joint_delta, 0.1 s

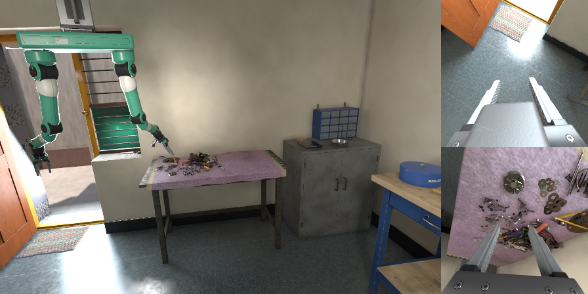R joints 36 4 63 -26 -50 59, 229 -464 180, 7 -46 -88, 99 16 0, 56. L joints 38 6 65 11 -49 -28, 310 399 188, 39 12 -91, 27 -96 -2, 56. Torso joints 634. Base. Camera -1527 -54 714, 86 -42 -28, -45 -89 -5

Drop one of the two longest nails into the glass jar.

R502497504501500497500 L500499501498500502500 B541520554
